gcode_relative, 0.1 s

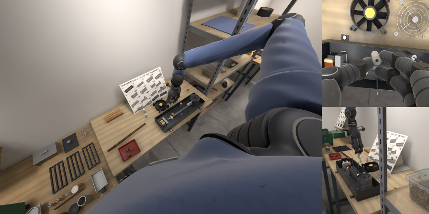R 589 -341 1019, 9 3 -100, 28 -96 0, 3, tips 0 -13 175, 15 15 179, -15 9 175. Base. Head -24 55. Camera 122 -38 1722, 52 -23 -82, -41 -91 0

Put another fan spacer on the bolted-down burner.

G91 G1 X-1.9 Y-3.3 Z-5.7 A0.0 B0.0 C0.0 S0.0
M100 (base) 0.1 0.1 0.1
